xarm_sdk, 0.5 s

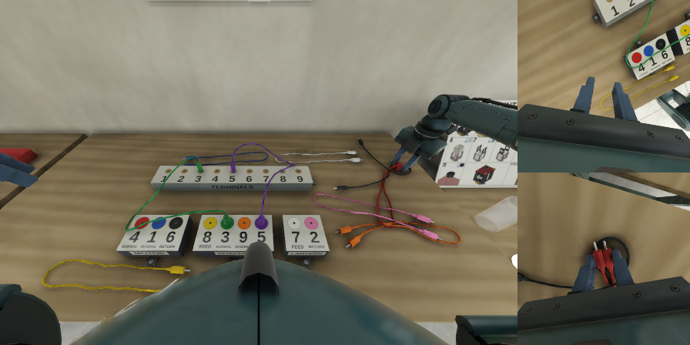R 556 -499 17, 1 1 -100, -89 -45 -2, 27. L 322 419 211, 25 -22 -94, -66 -75 0, 30. Base. Head 0 46. Camera 110 0 432, 70 0 -72, 0 -100 0
right.set_servo_cartesian([556.0, -499.4, 17.0, -179.1, 0.2, -63.3])
right.set_gripper_position(211)
left.set_servo_cartesian([322.3, 419.5, 210.9, -179.9, -19.2, -41.5])
left.set_gripper_position(228)
base.move(0.0, 0.0, 0.0)
head.move(0.0, 45.7)

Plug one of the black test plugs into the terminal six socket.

right.set_servo_cartesian([562.4, -493.3, 30.1, -179.2, 0.3, -63.3])
right.set_gripper_position(189)
left.set_servo_cartesian([322.5, 419.3, 211.1, -179.9, -19.2, -41.5])
base.move(-0.1, 0.1, 0.0)
head.move(0.1, 45.7)
